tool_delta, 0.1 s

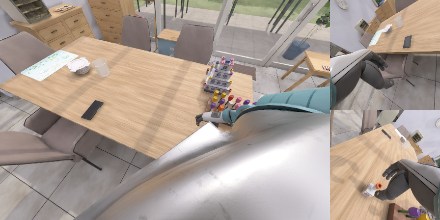R 214 548 249, 0 100 0, -88 0 48, 50, tips 15 14 124, 21 79 125, 4 80 125. L -543 354 14, 0 100 0, 48 0 -88, 41, tips 15 -19 124, 21 -75 126, 4 -75 125. Base. Head -34 57. Camera 672, 0 84 54, 100 0 0

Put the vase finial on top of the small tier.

R500498512500499498501t499500500i500500500m500501500 L500500500500500500501t500500500i500499500m500499500 E500500
